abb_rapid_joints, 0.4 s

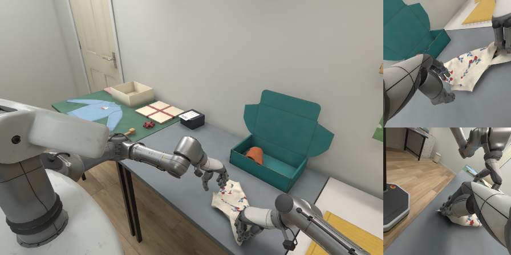R joints 66 65 -75 115 123 -47 -54, 506 -136 26, -12 16 -98, -15 97 18, 0, tips 18 48 135, 27 55 136, 7 55 137, -12 47 129. L joints 53 42 -58 125 38 -82 59, 590 55 66, -1 0 -100, -90 43 0, 46, tips 14 -20 134, 24 -82 135, 7 -81 135, -12 -82 132. Torso joints 639. Base. Camera 52 -313 724, 63 58 -51, 68 -73 1
T_ROB_R: MoveAbsJ [66.5,65.2,-74.8,115.4,122.9,-46.8,-53.5], vmax, fine, tool0;
T_ROB_R: g_MoveTo 0.0;
T_ROB_R: Set_thumb [18.1,48.4,135.2];
T_ROB_R: Set_index [27.4,54.5,135.9];
T_ROB_R: Set_middle [6.8,54.7,136.6];
T_ROB_R: Set_ring [-11.5,46.9,129.5];
T_ROB_L: MoveAbsJ [53.0,42.0,-58.0,124.7,38.0,-82.0,58.5], vmax, fine, tool0;
T_ROB_L: g_MoveTo 45.6;
T_ROB_L: Set_thumb [13.6,-19.9,133.8];
T_ROB_L: Set_index [24.5,-81.8,135.1];
T_ROB_L: Set_middle [6.7,-81.4,135.3];
T_ROB_L: Set_ring [-11.5,-82.3,131.6];
Set_torso [639.5];
Set_base [0.0,0.0,0.0];

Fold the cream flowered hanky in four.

T_ROB_R: MoveAbsJ [66.4,65.2,-74.7,115.3,123.0,-46.9,-53.6], vmax, fine, tool0;
T_ROB_R: Set_thumb [22.2,83.4,118.0];
T_ROB_R: Set_index [20.2,34.8,126.6];
T_ROB_R: Set_middle [5.7,43.4,130.1];
T_ROB_R: Set_ring [-11.5,46.7,129.4];
T_ROB_L: MoveAbsJ [51.4,40.1,-59.3,123.5,33.4,-84.5,63.2], vmax, fine, tool0;
T_ROB_L: g_MoveTo 41.7;
T_ROB_L: Set_thumb [14.1,-25.5,133.3];
T_ROB_L: Set_index [25.0,-79.2,135.1];
T_ROB_L: Set_middle [6.7,-79.3,135.3];
T_ROB_L: Set_ring [-11.5,-78.8,131.6];
